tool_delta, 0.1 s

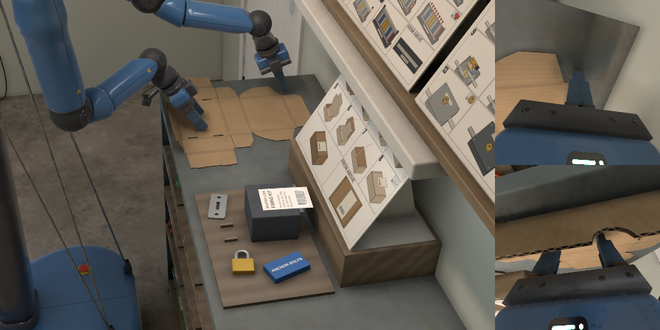R -98 1104 1745, 54 83 11, -20 0 98, 66. L 140 1096 1936, 36 92 11, 91 -38 17, 0. Base. Camera 1124, 2 59 81, 100 -3 0

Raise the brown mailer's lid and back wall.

R507499508500502499501 L500489513504503500500 B500500500
